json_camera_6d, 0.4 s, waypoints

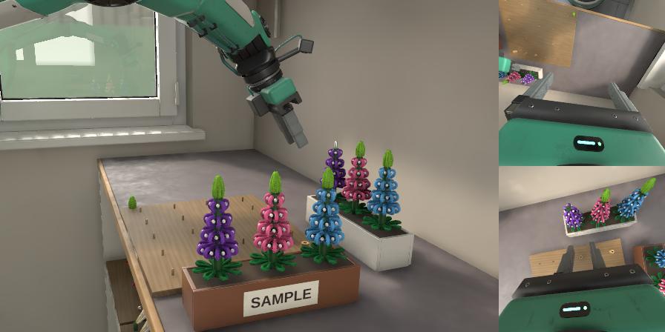R 87 -52 871, 46 80 38, 35 23 -91, 31. L -126 -342 1043, -3 97 25, -39 -24 89, 110. Base. Camera 358, 2 -97 -25
{"right": {"position": [0.087, -0.052, 0.871], "rotation": [0.815, -0.551, 0.177, 0.353, 0.230, -0.907], "gripper": 0.031}, "left": {"position": [-0.126, -0.342, 1.043], "rotation": [-0.920, 0.074, -0.385, -0.392, -0.236, 0.889], "gripper": 0.110}, "base": [0.000, 0.000, 0.000]}

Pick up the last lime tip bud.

{"right": {"position": [-0.052, -0.019, 0.929], "rotation": [0.827, -0.541, 0.155, 0.325, 0.235, -0.916], "gripper": 0.031}, "left": {"position": [-0.127, -0.343, 1.043], "rotation": [-0.920, 0.075, -0.385, -0.392, -0.237, 0.889], "gripper": 0.110}, "base": [0.000, 0.000, 0.000]}
